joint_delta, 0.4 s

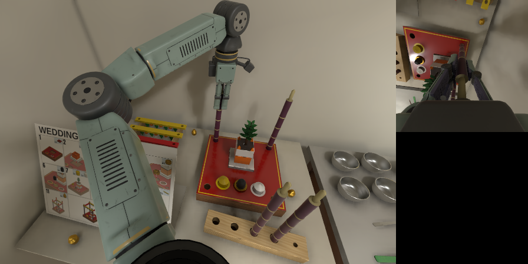R joints -22 108 75 88 73 105 35, 701 -218 1005, 1 1 -100, 96 -26 0, 18. Torso joints 613. Base. Head -14 44. Camera 235 -20 1346, 70 -18 -70, -25 -97 0

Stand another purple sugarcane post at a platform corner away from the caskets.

R500499498497495501502518 B500500500
